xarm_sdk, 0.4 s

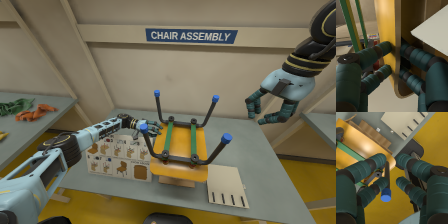R 388 -245 1266, -1 2 -100, -79 -61 0, 12, tips 19 -15 130, 19 13 130, -19 13 130, -19 -13 130. L 513 86 979, -12 -98 -17, 10 16 -98, 1, tips 18 10 130, 19 -7 130, -19 -6 130, -19 11 130. Base. Camera 136 7 1502, 72 6 -70, 8 -100 0
right.set_servo_cartesian([387.8, -245.1, 1265.6, -179.8, 1.5, -52.4])
right.set_gripper_position(88)
right.move_thumb(18.7, -14.7, 130.2)
right.move_index(18.6, 13.1, 130.0)
right.move_middle(-18.6, 13.3, 130.0)
right.move_ring(-18.6, -13.3, 130.1)
left.set_servo_cartesian([513.4, 86.3, 979.0, -99.9, 4.6, 172.0])
left.set_gripper_position(5)
left.move_thumb(18.4, 10.0, 129.6)
left.move_index(18.6, -6.8, 130.1)
left.move_middle(-18.6, -6.4, 130.2)
left.move_ring(-18.6, 10.8, 130.4)
base.move(0.0, 0.0, 0.0)

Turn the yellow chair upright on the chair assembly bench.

right.set_servo_cartesian([397.4, -235.7, 1212.4, -190.1, 25.1, -70.5])
right.set_gripper_position(123)
right.move_thumb(18.8, -16.3, 131.3)
right.move_index(18.6, 16.1, 131.0)
right.move_middle(-18.6, 16.1, 131.0)
right.move_ring(-18.6, -16.1, 131.1)
left.set_servo_cartesian([513.5, 85.7, 978.8, -100.3, 4.6, 171.9])
left.set_gripper_position(0)
left.move_thumb(18.4, -15.8, 113.3)
left.move_index(18.6, 26.3, 106.9)
left.move_middle(-18.6, 27.7, 105.2)
left.move_ring(-18.6, -30.1, 95.4)
base.move(0.1, -0.1, 0.0)
